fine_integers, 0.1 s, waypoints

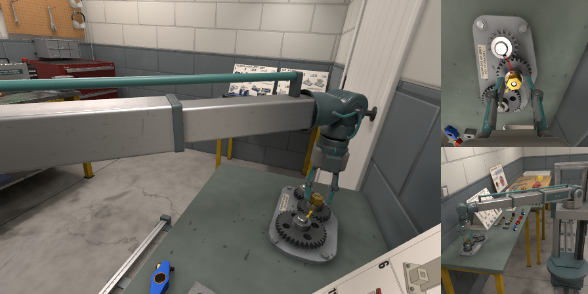R 621 -728 73, 0 0 -100, 8 -100 0, 38. Base. Camera 71 -628 399, 88 27 -39, 32 -94 7
62089,-72777,7306,31375,1184,0,3752,0,0,0

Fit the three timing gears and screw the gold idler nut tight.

62081,-72753,7305,28059,14056,-15,3755,14,-1,0
